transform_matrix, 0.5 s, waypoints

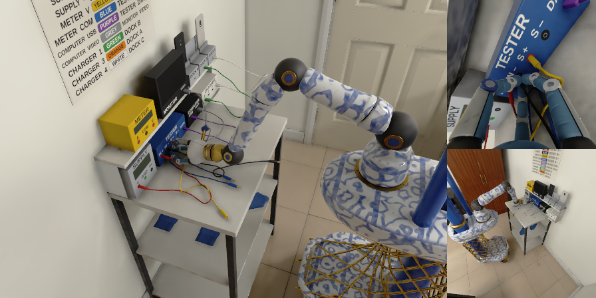R 764 87 859, 96 -5 -26, -26 0 -97, 3, tips 0 -8 145, 8 3 145, -9 8 146. Base. Camera 180 912 1749, 31 -67 -67, -92 -38 -4
matrix: -0.048 -0.260 0.965 0.764 -0.999 -0.004 -0.051 0.087 0.017 -0.966 -0.259 0.859; gripper: 0.003; thumb: 0.000 -0.008 0.145; index: 0.008 0.003 0.145; middle: -0.009 0.008 0.146
base: 0.000 0.000 0.000

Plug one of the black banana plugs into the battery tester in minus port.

matrix: -0.049 -0.258 0.965 0.776 -0.999 -0.004 -0.052 0.087 0.018 -0.966 -0.257 0.859; gripper: 0.023; thumb: 0.000 0.013 0.131; index: -0.021 -0.012 0.122; middle: 0.019 -0.011 0.122
base: 0.000 0.000 0.001
